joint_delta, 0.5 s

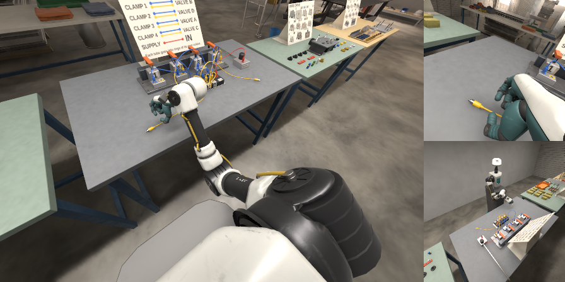R joints 32 4 114 31 -96 9, 555 -139 60, 4 40 -91, 97 22 13, 13, tips 17 27 106, 17 67 108, 6 43 74, -10 41 66, -21 39 59. Torso joints 266. Base. Camera 102 -49 504, 43 -38 -82, -59 -80 6

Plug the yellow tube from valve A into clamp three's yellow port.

R527522409537512586500t500500501i500500500m500500500r500500499l500500500 B500500500
